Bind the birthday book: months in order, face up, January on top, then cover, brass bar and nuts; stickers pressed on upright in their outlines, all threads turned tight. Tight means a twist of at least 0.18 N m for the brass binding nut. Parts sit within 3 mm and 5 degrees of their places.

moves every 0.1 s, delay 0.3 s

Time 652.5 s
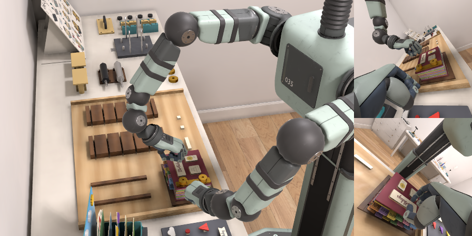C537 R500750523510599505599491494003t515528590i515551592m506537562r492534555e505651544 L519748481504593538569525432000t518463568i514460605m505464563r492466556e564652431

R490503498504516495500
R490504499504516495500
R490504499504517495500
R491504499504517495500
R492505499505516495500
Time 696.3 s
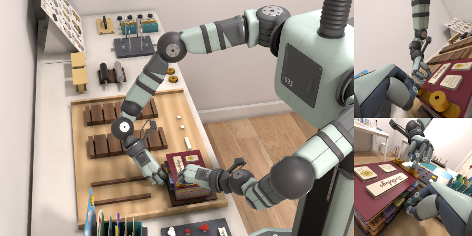C537 R493765518544589510536492407000t510532603i518536603m504540605r492535551e501675564 L509751504460581544585550486000t517463568i515461604m505464563r492466556e564679433

R497499502t500502499 L500496500i498491502
R494498503 L499491500i498492502
R493497504 L500489500i499498501
R496498503i501503501 L501492500i500503499
Rt499502500 L502497500i501506498
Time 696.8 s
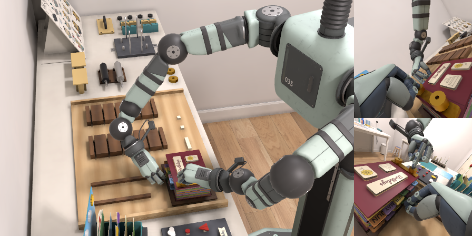C537 R491765519545589510537492407000t511533602i520538604m504541605r492535551e501677565 L509749504461581543586549485000t517463568i514456606m505464563r492466556e564677433

hold
Ri500502500
hold
Ri500501500
R501493500t499500500i501504501m500501500r500500501 L501498497
